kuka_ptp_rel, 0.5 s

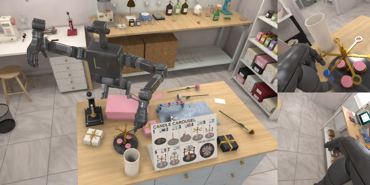R joints 132 38 -71 72 -95 109 -146, 481 -248 454, 0 0 -100, 100 0 0, 96, tips 15 -12 123, 21 106 124, 4 106 125, -13 107 122, -28 104 102. L joints 113 62 -108 80 86 -48 42, 621 403 137, 16 -25 -95, -96 -27 -9, 24, tips 15 -21 125, 15 -75 125, 7 -43 68, -10 -42 60, -22 -40 55. Torso joints 269. Base. Camera 1431 575 1186, -73 -14 -67, -21 98 2

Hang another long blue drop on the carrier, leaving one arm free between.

R: PTP_REL {A1 0.03, A2 0.01, A3 0.02, A4 0.07, A5 0.02, A6 0.04, A7 0.06}
L: PTP_REL {A1 2.83, A2 3.09, A3 1.55, A4 2.95, A5 -0.17, A6 -4.14, A7 -0.22}
L: GRIP(26.6)
L: SET_middle({middle_x 0.3, middle_y 0.0, middle_z 4.2})
L: SET_ring({ring_x 0.1, ring_y 1.5, ring_z 5.2})
L: SET_little({little_x 0.3, little_y -0.3, little_z 2.5})
